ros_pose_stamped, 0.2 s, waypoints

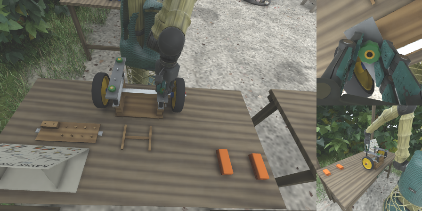R 220 -672 266, 0 0 -100, -87 49 0, 30. Base. Camera 278 -1115 768, -9 57 -82, 96 27 8
pose: {position: {x: 0.2205, y: -0.6715, z: 0.2655}, orientation: {x: 0.507, y: -0.862, z: 0.000, w: 0.001}}
gripper: {position: 0.0302}
base: {forward: 0.0000, left: 0.0000, turn_left: 0.000}

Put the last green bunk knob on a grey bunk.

pose: {position: {x: 0.2197, y: -0.6717, z: 0.2639}, orientation: {x: 0.507, y: -0.862, z: 0.000, w: 0.002}}
gripper: {position: 0.0179}
